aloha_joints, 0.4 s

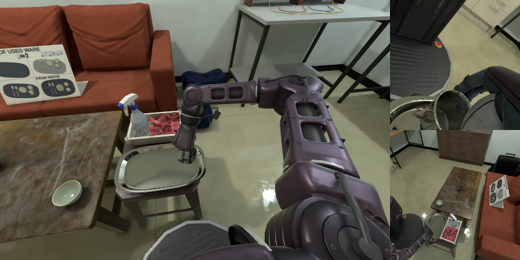R joints 90 49 -102 104 125 -75 -89, 385 -125 121, 0 0 -100, -71 70 0, 42, tips 13 12 104, 20 67 105, 5 66 105, -9 36 47, -18 35 43. Torso joints 297. Base. Head -24 49. Camera 122 -34 566, 60 -27 -75, -41 -91 0
[1.575, 0.860, -1.780, 1.819, 2.183, -1.305, -1.556, 0.52, 0.013, 0.012, 0.104, 0.020, 0.067, 0.105, 0.005, 0.066, 0.105, -0.009, 0.036, 0.047, -0.018, 0.035, 0.043, 0.297, 0.000, 0.000, 0.000, -0.420, 0.851]

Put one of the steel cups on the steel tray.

[1.531, 0.817, -1.886, 1.795, 2.154, -1.175, -1.601, 0.34, 0.014, 0.025, 0.102, 0.019, 0.060, 0.105, 0.005, 0.060, 0.104, -0.009, 0.037, 0.047, -0.018, 0.035, 0.043, 0.297, 0.000, 0.000, 0.000, -0.420, 0.851]
